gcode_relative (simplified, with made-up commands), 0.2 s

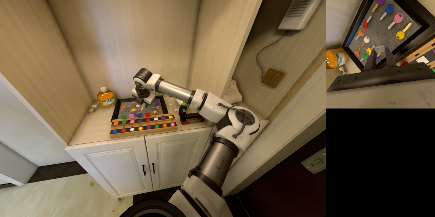R 785 -16 85, 47 6 -88, -53 -78 -34, 26. Base. Head -12 38. Camera 255 -18 457, 77 -17 -61, -21 -98 0

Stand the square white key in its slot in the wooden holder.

G91 G1 X-18.8 Y-14.0 Z3.6 A-5.5 B-4.6 C4.8 S0.0
